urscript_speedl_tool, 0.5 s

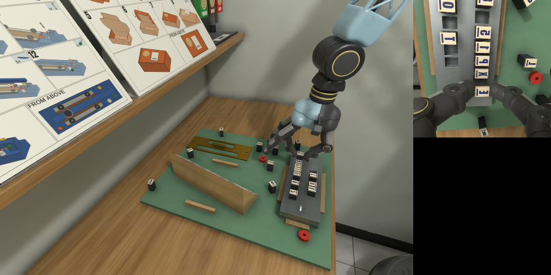R 248 428 520, -11 99 4, -90 -12 41, 13, tips 0 -20 176, 30 95 176, 0 17 178, -30 95 176. Camera 511, -4 56 83, 100 8 0

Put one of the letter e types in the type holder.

speedl(in_tool([-0.001, -0.003, 0.023, 0.00, 0.00, 0.00]), a=5)
rq_move(254)
set_thumb([0.000, 0.000, 0.000])
set_index([0.000, 0.000, 0.000])
set_middle([0.000, 0.000, 0.000])
set_ring([0.000, 0.000, 0.000])
